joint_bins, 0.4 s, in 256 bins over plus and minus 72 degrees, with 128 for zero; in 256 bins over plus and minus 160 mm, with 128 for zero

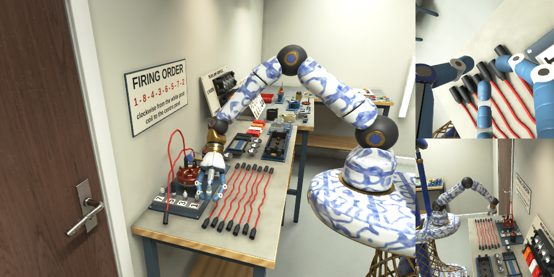R joints 12 47 18 96 34 47 52, 542 167 103, -6 61 -79, 23 -76 -60, 30, tips 0 -23 146, 20 11 146, -20 11 146. Torso joints 579. Base. Camera 271 894 623, 32 -87 -37, -94 -34 -3

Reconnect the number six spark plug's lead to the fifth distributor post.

111 149 116 74 110 152 142 53 128 128 128 128 128 128 128 128 128 128 128 128 128
